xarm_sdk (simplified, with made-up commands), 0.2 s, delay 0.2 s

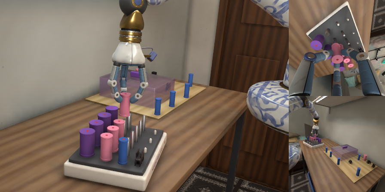R 478 451 162, -4 15 -99, -67 72 14, 24, tips 0 -20 146, 19 10 146, -16 9 146. Base. Camera 36 1164 445, 45 -84 -31, -87 -49 6
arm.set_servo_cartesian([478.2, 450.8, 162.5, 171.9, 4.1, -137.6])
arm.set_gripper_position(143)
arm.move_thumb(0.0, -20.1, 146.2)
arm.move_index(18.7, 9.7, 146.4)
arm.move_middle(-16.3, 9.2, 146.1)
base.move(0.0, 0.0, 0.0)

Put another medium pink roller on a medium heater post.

arm.set_servo_cartesian([478.2, 451.9, 144.0, 172.6, 3.5, -137.6])
arm.set_gripper_position(56)
arm.move_thumb(0.0, -9.1, 141.3)
arm.move_index(5.5, 1.2, 140.1)
arm.move_middle(-5.3, 2.3, 140.9)
base.move(0.2, 0.1, 0.0)
